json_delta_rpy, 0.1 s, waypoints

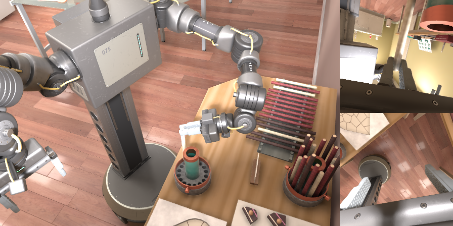R 420 -479 1248, 0 0 -100, 0 -100 0, 110. L 438 -29 1052, -74 -63 -24, 65 -76 0, 13. Base. Camera 901 -459 1813, -53 44 -73, 71 70 -10

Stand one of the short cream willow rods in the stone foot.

{"right": {"position": {"x": 0.1, "y": -0.2, "z": -0.1}}, "left": {"position": {"x": 0.1, "y": 0.4, "z": -18.0}, "grip": 0.00}, "base": {"forward": 0.5, "left": 0.0, "turn_left": 0.0}}
